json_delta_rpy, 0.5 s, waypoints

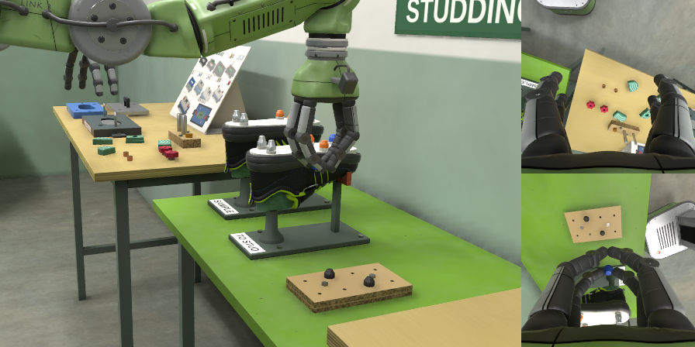R 473 -369 961, 0 0 -100, -90 43 0, 0, tips 18 -7 146, 18 7 146, -18 14 147, -18 -14 147. L 484 350 1006, 0 0 -100, 0 100 0, 126, tips 18 74 147, 18 -74 147, -18 -74 147, -18 74 147. Base. Camera -193 -936 1159, 67 70 -24, 73 -69 2

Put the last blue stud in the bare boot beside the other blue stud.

{"right": {"position": {"x": 101.4, "y": 43.5, "z": 32.5}, "rotation": {"roll": 0.3, "pitch": -0.2, "yaw": 65.2}, "thumb": {"thumb_x": 0.0, "thumb_y": 1.8, "thumb_z": -0.8}, "index": {"index_x": 0.0, "index_y": -3.0, "index_z": -1.4}, "middle": {"middle_x": 0.0, "middle_y": -5.8, "middle_z": -1.9}, "ring": {"ring_x": 0.0, "ring_y": 6.1, "ring_z": -1.8}}, "left": {"position": {"x": 0.1, "y": 0.0, "z": -0.2}}}
